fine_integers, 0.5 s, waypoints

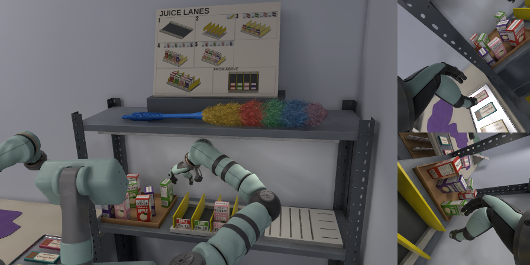R 652 -197 116, 48 -11 -87, 29 96 3, 50, tips 12 8 104, 18 70 105, 4 70 105. L 492 208 187, 0 0 -100, -99 13 0, 48, tips 12 -9 104, 17 -70 105, 4 -70 105. Base. Camera -478 -273 648, 96 1 -29, -1 -100 -4
65167,-19738,11595,3950,26024,-551,4960,1245,815,10446,1772,7047,10545,360,7024,10539,49194,20787,18744,20767,-23565,-69,4772,1224,-938,10437,1746,-6967,10535,371,-6973,10534,0,0,0

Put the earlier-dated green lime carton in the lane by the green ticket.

70591,-12420,11233,4565,25843,-1281,4929,1250,844,10444,1774,7027,10544,358,6987,10535,49154,20821,18760,20749,-23552,-47,4781,1232,-919,10436,1742,-6981,10536,375,-6974,10531,10,21,6
